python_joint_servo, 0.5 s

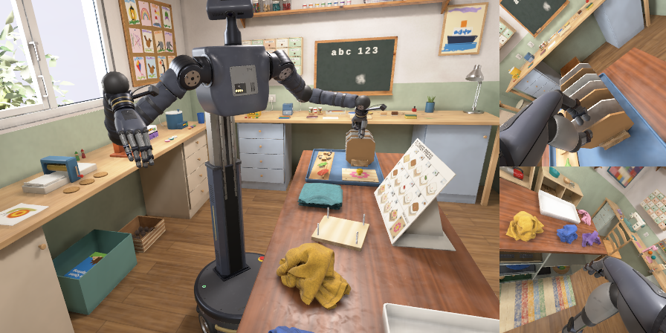R joints -23 47 56 123 67 -93 -4, 345 -504 370, 0 0 -100, 100 0 0, 96, tips 15 -12 123, 21 106 124, 4 106 125, -13 107 122, -28 104 102. L joints -41 51 41 91 26 -96 107, 169 717 181, 0 0 -100, 65 -76 0, 14, tips 15 -33 124, 24 -61 125, 6 -62 126, -10 -41 66, -21 -39 60. Torso joints 871. Base. Camera 1216 -719 629, -79 52 -34, 56 82 -5
right.servo_j([-0.394, 0.823, 0.981, 2.153, 1.177, -1.616, -0.069])
right.gripper.move(0.096)
right.move_thumb(0.015, -0.012, 0.123)
right.move_index(0.021, 0.106, 0.124)
right.move_middle(0.004, 0.106, 0.125)
right.move_ring(-0.013, 0.107, 0.122)
right.move_little(-0.028, 0.104, 0.102)
left.servo_j([-0.714, 0.886, 0.720, 1.592, 0.450, -1.670, 1.863])
left.gripper.move(0.014)
left.move_thumb(0.015, -0.033, 0.124)
left.move_index(0.024, -0.061, 0.125)
left.move_middle(0.006, -0.062, 0.126)
left.move_ring(-0.010, -0.041, 0.066)
left.move_little(-0.021, -0.039, 0.060)
torso.move(0.871)
base.move(0.000, 0.000, 0.000)

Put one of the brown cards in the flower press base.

left.servo_j([-0.680, 0.865, 0.657, 1.548, 0.421, -1.618, 1.879])
left.move_middle(0.006, -0.062, 0.125)
